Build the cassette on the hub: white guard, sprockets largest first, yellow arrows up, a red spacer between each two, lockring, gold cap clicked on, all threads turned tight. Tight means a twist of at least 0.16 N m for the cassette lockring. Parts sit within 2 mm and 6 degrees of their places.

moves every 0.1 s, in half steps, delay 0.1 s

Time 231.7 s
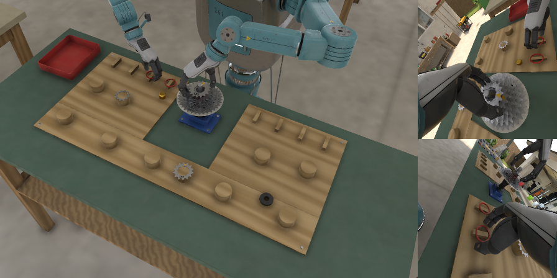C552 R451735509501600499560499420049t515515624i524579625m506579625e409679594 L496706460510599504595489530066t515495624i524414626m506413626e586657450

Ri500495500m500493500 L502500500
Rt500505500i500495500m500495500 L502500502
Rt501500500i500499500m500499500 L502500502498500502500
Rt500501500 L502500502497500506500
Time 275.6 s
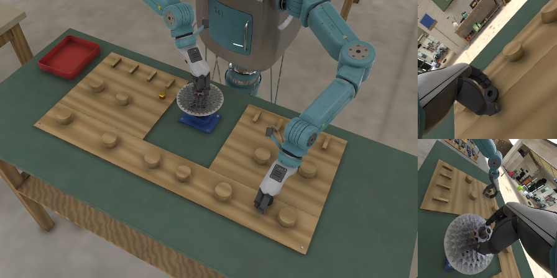C552 R496706460501600499543498410034t515512625i515580626m506544571e441650539 L544737381500600500555500584051t515486624i524420626m506420625e605674454

Rt500498500i500502500
Rt500497500i500503500
Rt500496500i500506500m500500501
Rt500497500m500500502
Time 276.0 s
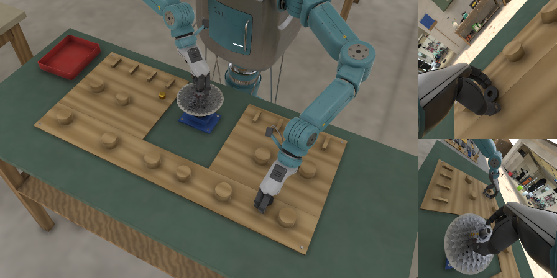C552 R496706460501600499543498410039t515509625i515583626m506544571e441650539 L544737381500600500555500584051t515486624i524420626m506420625e605674454

Rm500500503
hold
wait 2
R500486500500502500500t500504500i500495500e506482501
R498472502500504500500t500510500i500489500e503476507 Lt500497500i500503500m500503500
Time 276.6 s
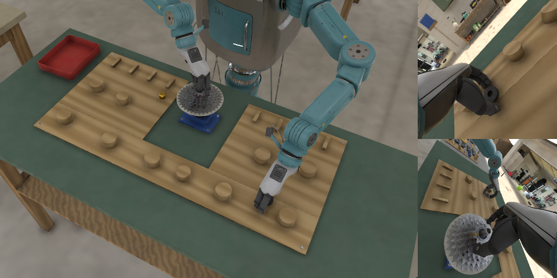C552 R496706460501600499543498410042t515508625i515586626m506544574e441650539 L544737381500600500555500584051t515486624i524420626m506420625e605674454

R490454508500508502500t500510500i500489500 Lt500492500i500509500m500508500
R476446518500510500500t500510500i500495500 Lt500499500i500502500m500502500
R453458534500512500500t500502500i500495500 Lt500495499i500502499m500502499
R432482548502514500500t500502500 Lt500499500i500503500m500502500
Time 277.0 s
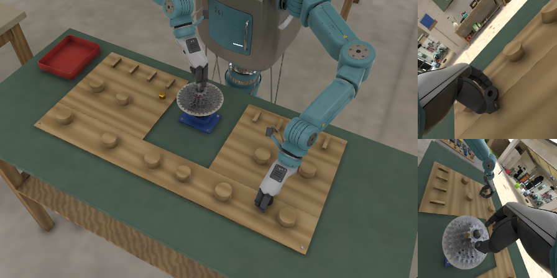C552 R493696463501600498537498407026t515519625i515575626m506544574e437643545 L544737381500600500555500584042t515482624i524425626m506424625e605674454

R418506558502516500500e442484568 Lt500496500i500505500m500505500
R415526561502516500500t501506499i501494499m500500499 Lt500497500i500504500
R424552555502516500500t500502500i500498500m500500501 Lt500496500i500504500m500505500
R436574547502516500500t500501500i500501500m500500501 Lt500499500i500501500m500501500
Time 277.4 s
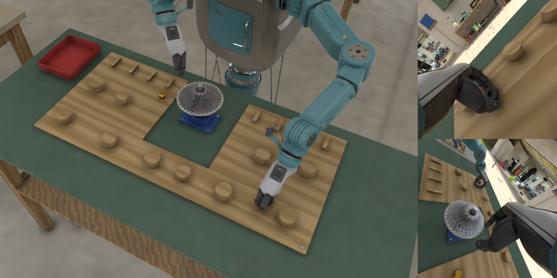C552 R476698475501600499526499403020t515522624i516570625m506543573e425643559 L544737381500600500555500584036t515479624i524429625m506428625e605674454

R450590537502514500500 Lt500494499i499502499m500502499
R460600529502514502500e474540519 Lt500491498i499504499m500503499
R470598521502512502500e482544507
R479590516500508500500e487544502 Lt501491499i500505500m500504499
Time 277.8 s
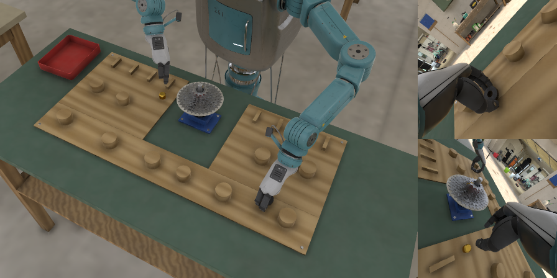C552 R465718482500600500515500401021t515522625i515572625m506543574e419651563 L544737381500600500555500584034t515478624i524429625m506429625e605674454

R488568510500504500500e492538499 Li500505499
R495542503 L500498500
R500518500 L500486500
L500470500
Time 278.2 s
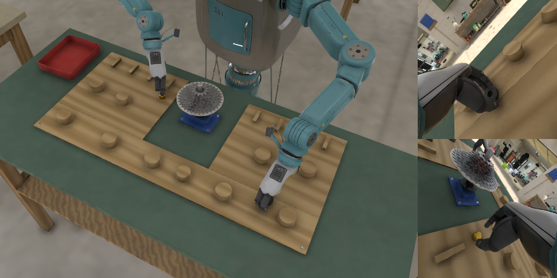C552 R463730484500600500513500401021t515522625i515572625m506543574e418657563 L544737381500600500555500584034t515478624i524430625m506429625e605674454

R500500500 L500452500
L500440500
L500446500
L500462500
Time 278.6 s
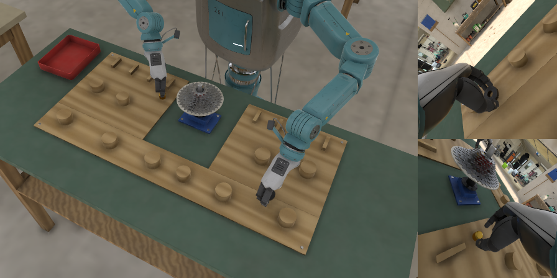C552 R463731484500600500513500401021t515522625i515572625m506543574e418657563 L544726381500600500555500584034t515478624i524430625m506429625e607670454

L500480500
hold
hold
hold
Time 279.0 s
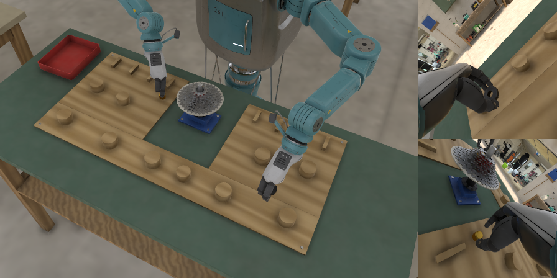C552 R463731484500600500513500401021t515522625i515572625m506543574e418657563 L544723381500600500555500584034t515478624i524430625m506429625e607670454

hold
hold
L498500502
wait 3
L494496509500496500500
L488490520500494500500
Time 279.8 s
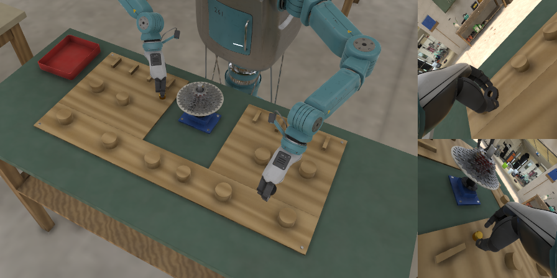C552 R463731484500600500513500401021t515522625i515572625m506543574e418657563 L544723382500600500554500584034t515478624i524430625m506429625e607670454

L476480538500490500500
L467470557500484500500
L456462571500480500500
L450458578500478498500e496478499
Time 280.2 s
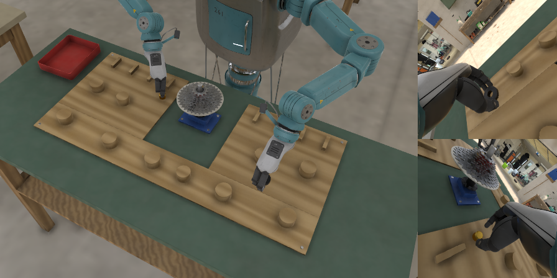C552 R463731484500600500513500401021t515522625i515572625m506543574e418657563 L539719389500600500548500588033t515478624i524430625m506429625e609668455

L450458580500478498500e487476495
L450458582502478500500e475478491
L450458582502476500500
L450458582502476500500
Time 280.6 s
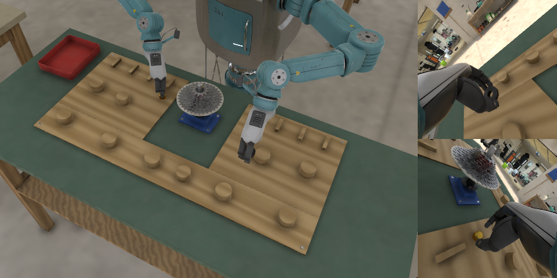C552 R463731484500600500513500401021t515522625i515572625m506543574e418658563 L529710406500600500533500594033t515478624i524430625m506429625e606664454

L450458582502478500500
L450458582502478498500
L448460582500478498500e425464490
L448462582500478498500e422464493
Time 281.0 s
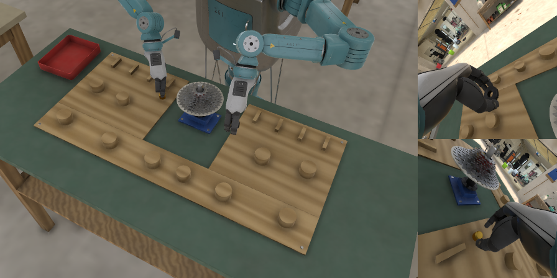C552 R463731484500600500513500401021t515522625i515572625m506543574e418657563 L517700426500600500514500599033t515478624i524430625m506429625e592657451

L447468586502476500500e415466498
L447474588502476500500e413448508
Re500500500 L445484587502478498500e408432521
L447492586500478498500e410428532
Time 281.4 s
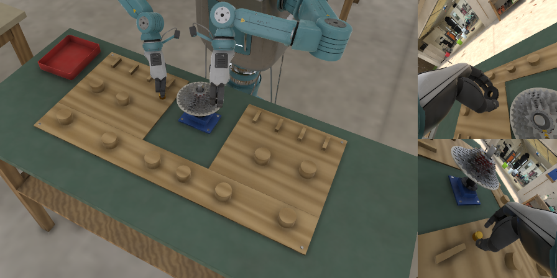C552 R463731484500600500513500401021t515522625i515572625m506543574e418657563 L505693444500600500497500600033t515478624i524430625m506429625e573646453

L455504575500480500500e422438536
L464514558500484500500e436452535
L479522535e461472523
L491524515502496500500e482490511
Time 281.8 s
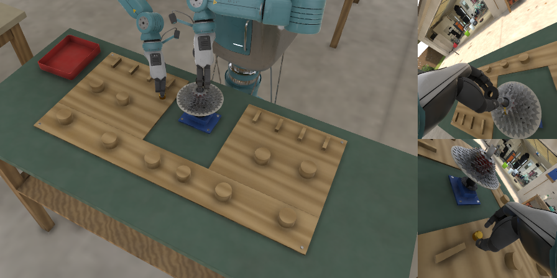C552 R463731484500600500513500401021t515522625i515572625m506543574e418657563 L496695459501600500484501599033t515478624i524430625m506429625e559636459

L497514504
hold
hold
L500500500
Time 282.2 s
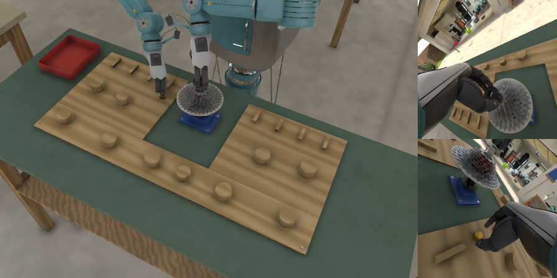C552 R463731484500600500513500401021t515522625i515572625m506543574e418657563 L496697460500600500483500598033t515478624i524430625m506429625e558636460

L500502500t502489497i499505499m500505498
R500506500 L502508500t502483496i499508499m500508498
R500514500 L502516500t502482495i499509498m500509497
R500520500 L502522500t502482496i498510498
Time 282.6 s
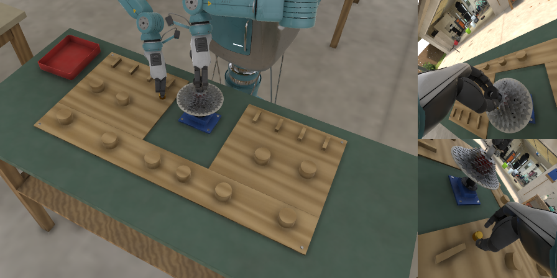C552 R463732484500600500513500401021t515522625i515572625m506543574e418658562 L496699460500600500483500599033t516477624i524430626m506429625e558637459

R500522500 L500524500m499509497
R500520502 L500524500t501482496
R500516502 L500520500
R500510500 L500510500
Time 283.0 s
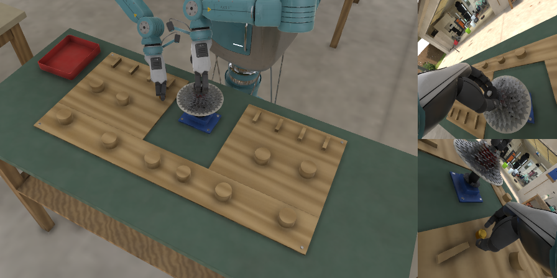C552 R463736484500600500513500401021t515522625i515572625m506543574e418661562 L496704460501600500483500598032t516477624i523430625m506430625e557639458

hold
Lt501483496
Rt500503500i500497500
Rt500509500i500492500 Lt500484496i499509498m501508498
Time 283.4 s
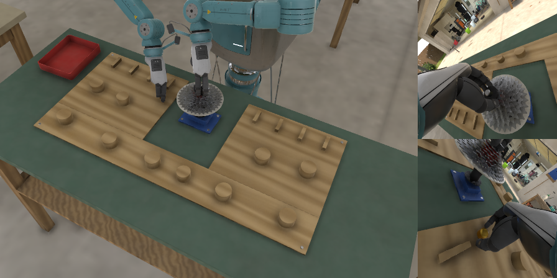C552 R463737484500600500513500401020t515522625i516571625m506543574e418662562 L496704460500600500483500598032t516477624i523430625m506430625e557639458

Rt500504500i500495500
Rt500507499i500494499m500500499
Rt500502500i500498500m499500500
Rt500504500i500496500 Lt500485496
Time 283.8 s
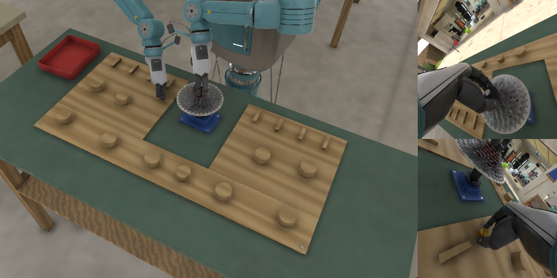C552 R463737484500600500513500401011t515529624i516565625m506543574e418662562 L496704460500600500483500598032t516477624i523430625m507429625e557639458

Rt500504499i500496499m500500499
Rt501511497i502489497m501500497
Rt501517494i502483494
Rm500500497 Lt499484496
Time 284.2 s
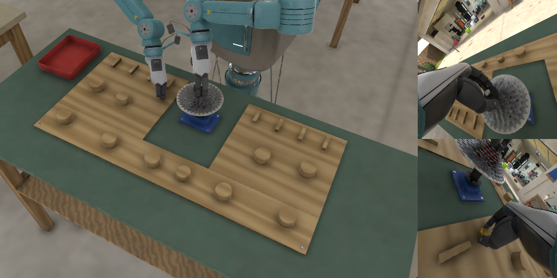C552 R463737484500600500513500401008t515531624i516564625m506543572e418662562 L496704460500600500483500598033t516477624i523430625m507430625e557639458

Rt501517494i502482494m500500497
Rm500500497
R500498500t502517495m500500497
R500488500m500500497
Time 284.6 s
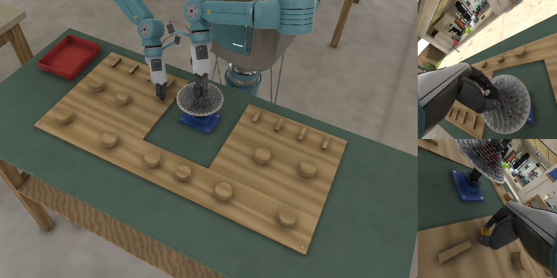C552 R463737484500600500513500401008t515531624i515564625m507544568e418662562 L496704460500600500483500598033t515477624i523430625m507429625e557639458

R500472500
R500454500m500500497e503466505
R502444500e505454507
R500448500e502462511
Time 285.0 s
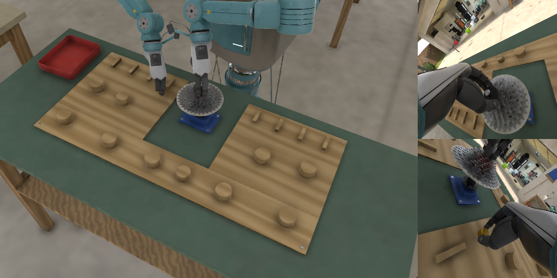C552 R463728484500600500513500401008t515531624i515563625m507544565e418655563 L496704460500600500483500598033t515477624i523430625m507429625e557639458

R500464500m500501498
R500482500
hold
hold
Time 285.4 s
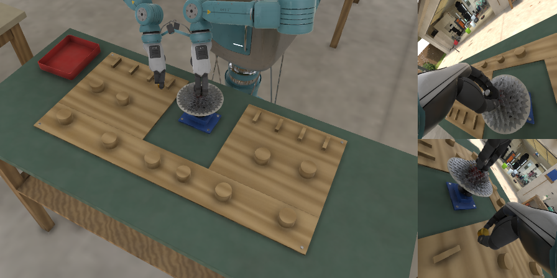C552 R463723484500600500513500401008t515531624i515563625m507545563e418652564 L496704460500600500483500598033t515477624i524430625m507429625e557639458

hold
L500500502498512502500t500492499i500505499m500504499
L500500502496528501500t501500500i500501500m500501500
L500500502496558499500t500499500m500501500e545498488
L500500500498588500500t500499500i500501500m500501500
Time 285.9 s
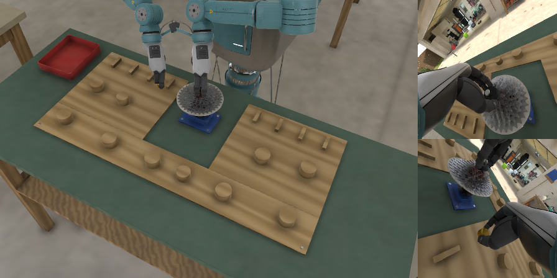C552 R463723484500600500513500401008t515531624i515563625m507545563e418652564 L496704460500600498497502600034t516478624i524429626m506429626e562639457

L502500500500604500500e604516477
L502502500502608500500
L502502502502608500500e602536487
L502500500500606500500t500497499m500502499
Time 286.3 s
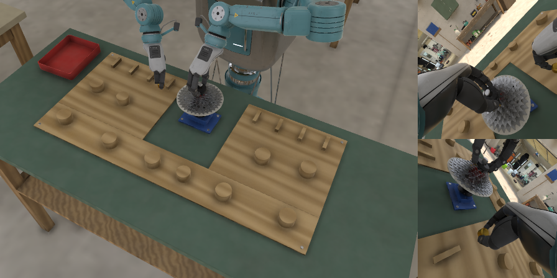C552 R463723484500600500513500401008t515531624i515563625m507545563e418652564 L496705460499600499567502574035t516479624i524429626m506428626e584644453

L502500500500596502500i499502499
L500500500502586502500m500503499
L500500500502584500500t499499500m500502499
L500500500500584500500t500495500i500504500m500503499
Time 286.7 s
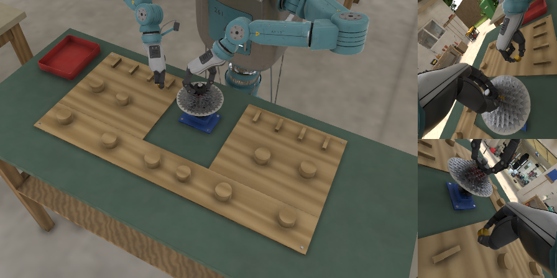C552 R463723484500600500513500401008t515531624i515563625m507545563e418652564 L496705460498600499598502522035t516478624i524429625m506428626e592649453

L500500498500582500500t500491499i500505500m500505499
L500500498500588500500t501487498i500507499m500506499
L500500500500598500500t500490498i499506499m500505499
R500500500 L500500500500604500500t500493499i499504499m500504499
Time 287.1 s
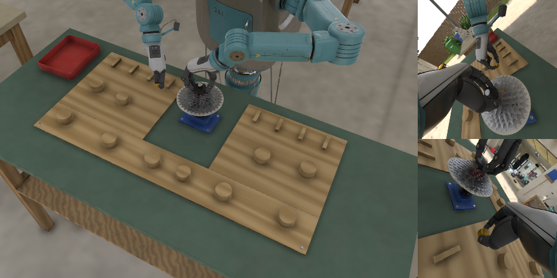C552 R463723484500600500513500401008t515531624i515563625m507545563e418652564 L496704460499600501588502453033t516477624i524430626m506429626e586659450

L500500500500606500500t499496499m500503499e407514497
L500500500500608500500t499501500i500501500m500500499
L500500500498608500500t499500500
L500500498498608500500t499497500m500501500e390498522
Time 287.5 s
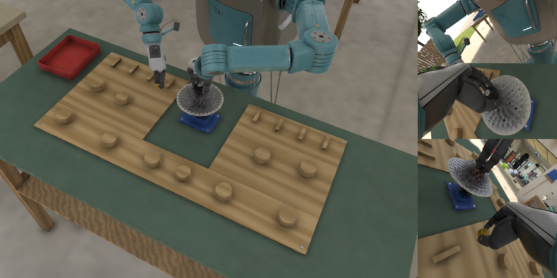C552 R463723484500600500513500401008t515531624i515563625m507545563e418652564 L496704460499600503538503408035t516479624i524429626m506429625e571661450

L498500498498608500500t499494499i500503499m500502500
L500500500498578498500t500493499i500504499m500503500
L500500500496534497500t499495499
Li499503499m500502499
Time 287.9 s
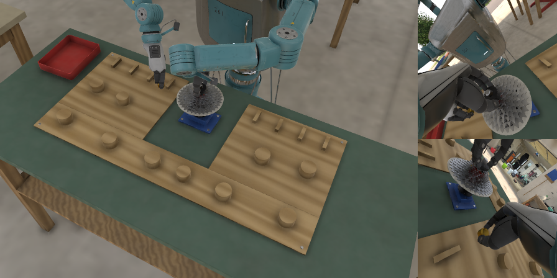C552 R463723484500600500513500401008t515531624i515563625m507545563e418652564 L496704460500600504469504405035t516479625i524429626m506429625e552662454

Lt499496499m500501499
Li500502499
Lt500498500i500501500m500501500
L500498500500496500500t500501500i501500500m500500501
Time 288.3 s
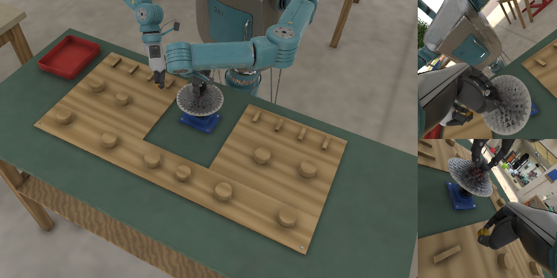C552 R463723484500600500513500401008t515531624i515563625m507545563e418652564 L496704460500600502466502406035t516479624i524429625m506428625e551662455

L500498500500492500500i500499500m500499500
L500500500500490500500t500502500i500498500m500498500
L500502500500462500500t500502500i500498500m500498500
L502500500500422500500t500504500i500496500m500496500e572500475
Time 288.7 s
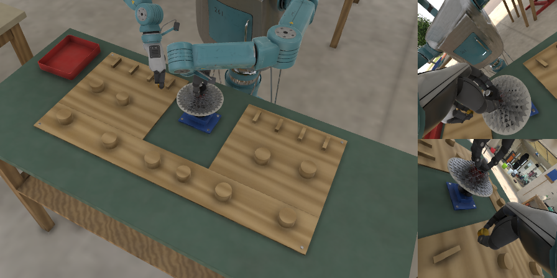C552 R463723484500600500513500401008t515531624i515563625m507545563e418652564 L496704460500600502470502405038t516480624i524428625m506427625e552662454

L504500499500400500500t500502500i500496500
L502498500500394500500e607490482
L500498502500392500500
L500500502502392502500
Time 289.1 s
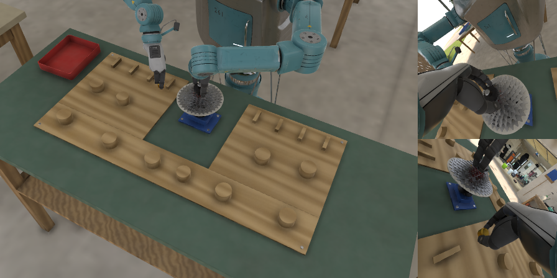C552 R463723484500600500513500401008t515531624i515563625m507545563e418652564 L496705460500600501534501406044t515483624i524423625m506423626e570661450

L502502500502394502500i499500500e595482504
L500500500500396502500
Re500500500 L500498502500402502500e556452517
L500496502501414504500i500501500
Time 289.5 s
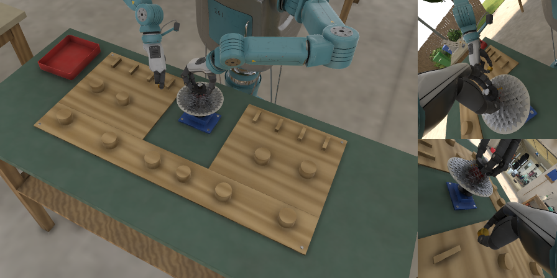C552 R463723484500600500513500401008t515531624i515563625m507545563e418653564 L496705460499600500594500466045t516483624i524423625m506423626e591654451

L502498502502420502500
L500502500502420500500
L498500500500418500500
L498500502500412500500e464492495
